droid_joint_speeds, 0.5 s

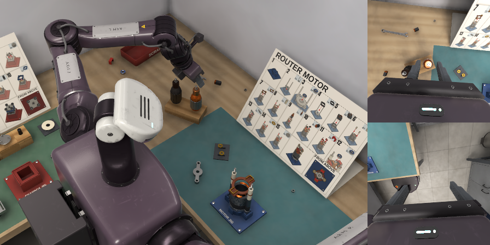R joints 4 141 -7 97 -81 51 96, 368 -491 338, 0 0 -100, 0 -100 0, 110. L joints 129 72 -124 109 -69 -4 -52, 532 363 182, 43 2 -90, 5 -100 0, 42. Torso joints 735. Base. Camera -169 -537 1269, 38 53 -75, 81 -59 0

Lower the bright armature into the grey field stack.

[0.00, 0.00, 0.00, 0.00, 0.00, 0.00, 0.00, 0.00, -0.16, 0.01, 0.01, 0.01, 0.12, -0.11, -0.02, 0.62, -0.001, 0.000, 0.000, 0.000]
